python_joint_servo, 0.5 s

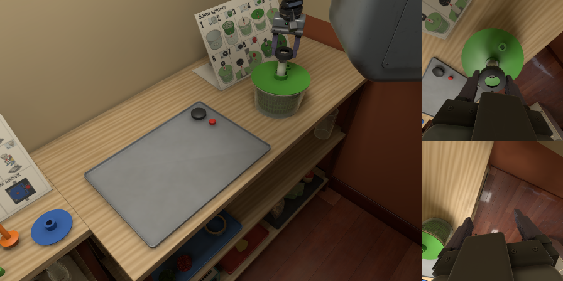R joints 21 -1 6 87 -10 -108 17, 540 -262 1102, 0 0 -100, -22 -98 0, 94. L joints 81 26 -103 91 -73 -9 140, 476 126 1105, 0 0 -100, -25 -97 0, 57. Torso joints 773. Base. Camera -506 352 1693, 70 2 -72, 0 -100 -2
right.servo_j([0.359, -0.026, 0.105, 1.527, -0.183, -1.888, 0.302])
right.gripper.move(0.094)
left.servo_j([1.409, 0.456, -1.800, 1.587, -1.267, -0.149, 2.440])
left.gripper.move(0.057)
torso.move(0.773)
base.move(0.000, 0.000, 0.000)

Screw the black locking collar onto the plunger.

left.servo_j([1.359, 0.441, -1.820, 1.531, -1.219, -0.177, 2.398])
left.gripper.move(0.048)
